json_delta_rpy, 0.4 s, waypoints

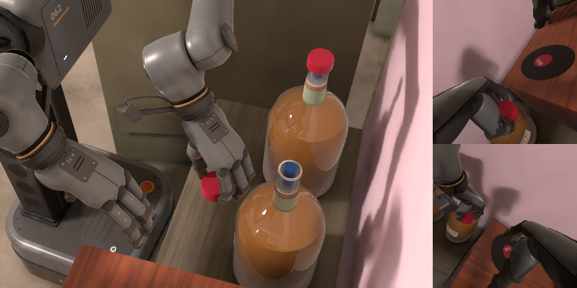R 431 -427 456, 0 0 -100, 100 0 0, 96, tips 17 -13 122, 29 106 124, 6 107 125, -18 107 121. L 531 -274 355, 2 -1 -100, -91 41 -2, 39, tips 17 -19 123, 26 -75 124, 6 -76 124, -14 -68 121. Camera 724 -774 1182, -21 56 -80, 93 36 0

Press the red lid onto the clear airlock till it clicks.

{"right": {"position": {"x": 0.3, "y": -0.2, "z": -0.2}}, "left": {"position": {"x": 85.8, "y": 50.3, "z": 90.0}, "rotation": {"roll": 0.0, "pitch": 0.2, "yaw": -0.5}, "grip": 0.26, "thumb": {"thumb_x": 4.0, "thumb_y": -34.4, "thumb_z": -11.3}, "index": {"index_x": -2.0, "index_y": 21.7, "index_z": -5.9}, "middle": {"middle_x": 0.0, "middle_y": 14.1, "middle_z": -3.9}, "ring": {"ring_x": -0.3, "ring_y": 0.1, "ring_z": 0.0}}}
